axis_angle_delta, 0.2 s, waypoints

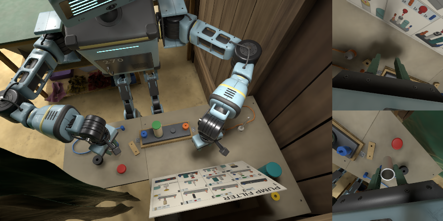R 499 -95 128, 1 -1 -100, 82 -57 1, 34. L 538 301 84, 1 1 -100, 27 -96 -1, 40. Base. Camera 778 141 889, -48 2 -87, 14 99 -6

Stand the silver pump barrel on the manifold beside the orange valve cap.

right position: 0.0 0.1 0.0; rotation: -0.99 0.05 -0.09 0.1; gripper: 2.5
left position: 0.0 0.1 0.0; rotation: -1.00 0.06 0.05 0.1
base: 0.2 2.9 -1.7
